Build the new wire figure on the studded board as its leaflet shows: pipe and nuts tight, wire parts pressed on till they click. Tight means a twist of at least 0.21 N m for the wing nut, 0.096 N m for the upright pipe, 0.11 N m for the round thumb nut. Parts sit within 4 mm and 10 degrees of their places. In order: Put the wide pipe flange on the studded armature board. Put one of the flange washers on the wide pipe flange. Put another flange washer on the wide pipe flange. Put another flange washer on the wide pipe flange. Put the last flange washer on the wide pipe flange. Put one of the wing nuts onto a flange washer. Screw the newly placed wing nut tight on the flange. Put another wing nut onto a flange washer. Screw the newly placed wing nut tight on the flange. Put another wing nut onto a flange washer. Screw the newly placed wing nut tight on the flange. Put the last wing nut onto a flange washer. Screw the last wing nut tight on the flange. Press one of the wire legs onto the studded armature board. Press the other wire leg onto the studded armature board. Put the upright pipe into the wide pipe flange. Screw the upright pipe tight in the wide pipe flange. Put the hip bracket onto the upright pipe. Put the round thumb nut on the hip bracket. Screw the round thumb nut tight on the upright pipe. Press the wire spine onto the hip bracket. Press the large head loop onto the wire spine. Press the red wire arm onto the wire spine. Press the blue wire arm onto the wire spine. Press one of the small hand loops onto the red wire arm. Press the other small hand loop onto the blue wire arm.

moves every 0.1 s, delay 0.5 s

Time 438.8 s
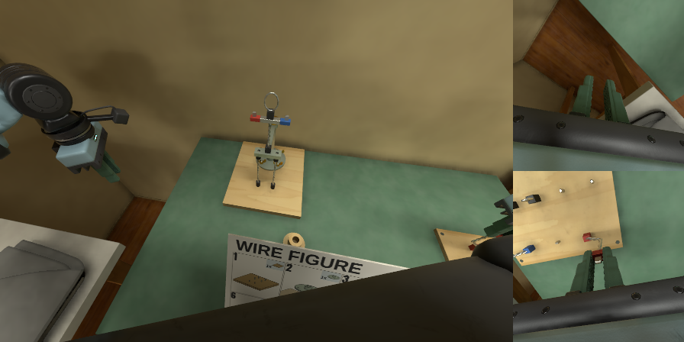C552 R634611288506600499402506520014e644553214 L412597322500600500533500406017e371540257 E490552

R453475509
R453476509
R453476510
R453477510500500502500
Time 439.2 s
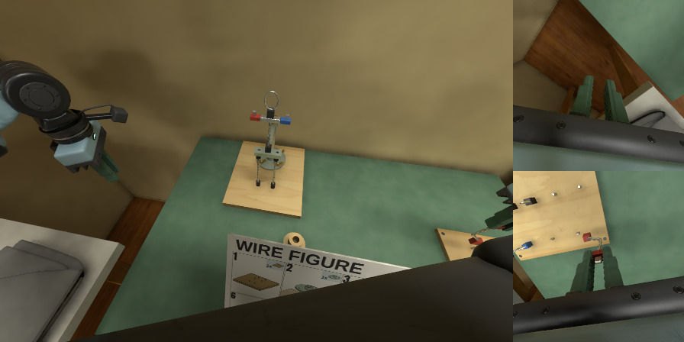C552 R625601290506600499402507520014e645552218 L412596322500600500533500406017e371539256 E490552

R453477510
R453477510
R452476511
R452477511500500501500e478473546
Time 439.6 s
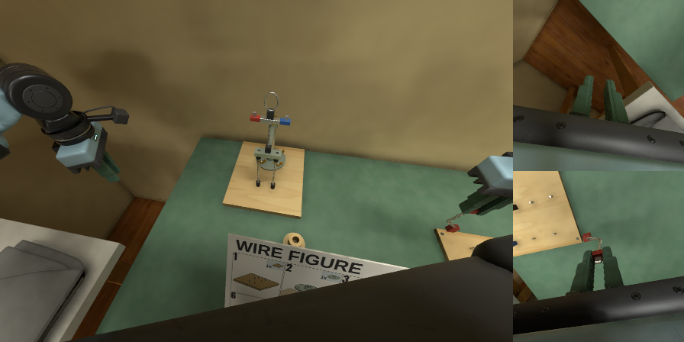C552 R605591295506600499402506520014e646548234 L412597322500600500533500406017e371540257 E490552

R453478511e474471543
R453477512500500501500e471476542
R452478512e467477540
R453478513500499501500
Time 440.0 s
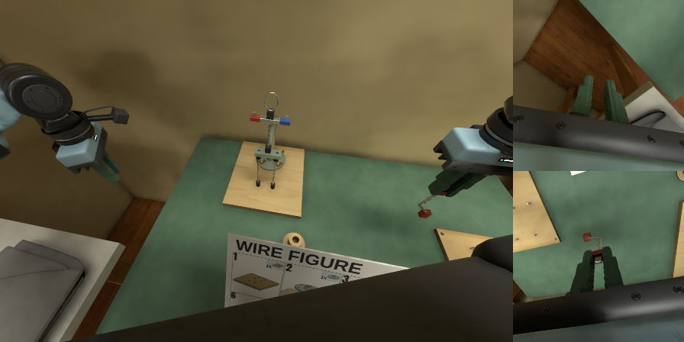C552 R584580299505600499402505520014e642540255 L412597322500600500533500406017e371540257 E490552

R453478513
R453478514500500502500
R454478515
R454479516e458480521
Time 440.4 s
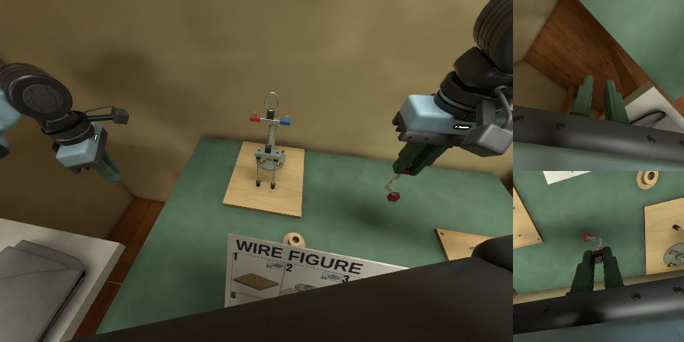C552 R563570305504600499402504520014e630529275 L412597322500600500533500406017e371540257 E490552

R453479517501500501500e455480518
R454479518e455483515
R455479520
R456480522501500501500
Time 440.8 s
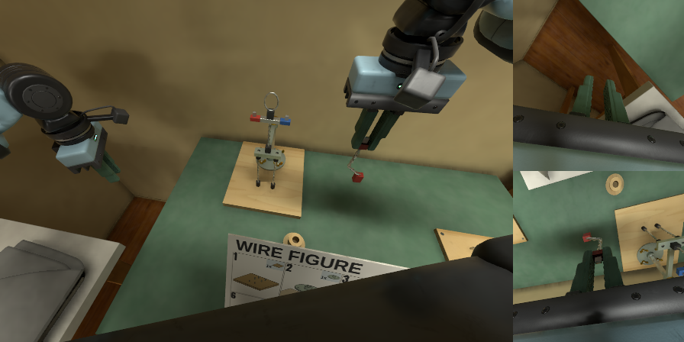C552 R542560311503600499402503520014e613519290 L412597322500600500533500406017e371540257 E490552

R457481523
R458481526501500501500
R460483527
R469490525
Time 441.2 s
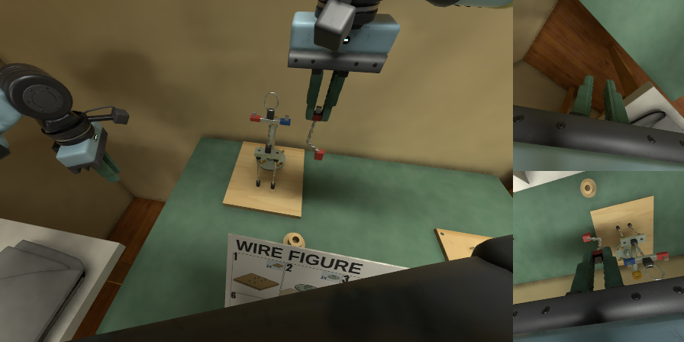C552 R522551318502600499402502520014e593511299 L412597322500600500533500406017e371540257 E490552

R479496520
R490499512
hold
R501500501500500501500
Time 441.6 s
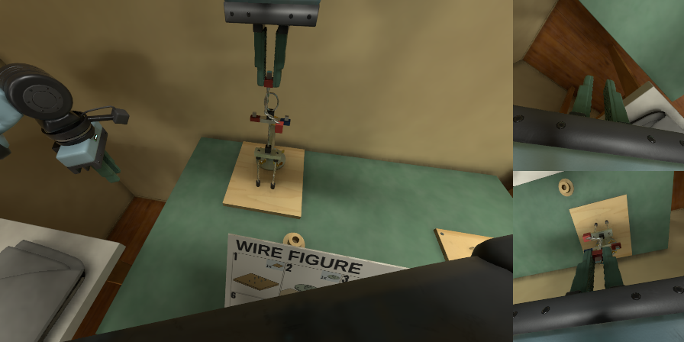C552 R502542329501600499402501520014e571506303 L412597322500600500533500406017e371540257 E490552

hold
hold
hold
R501500501
